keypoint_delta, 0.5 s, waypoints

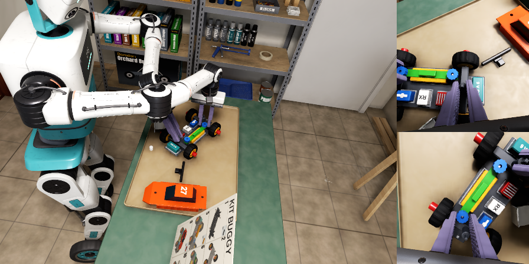R 106 831 861, 1 100 0, -98 1 20, 27. L -7 828 761, 44 87 -22, -45 0 -89, 15. Base. Camera 901, 7 72 69, 100 -9 0

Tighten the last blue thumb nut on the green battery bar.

R501500495480500530517500471 L500500500508500513495500487 B500500500
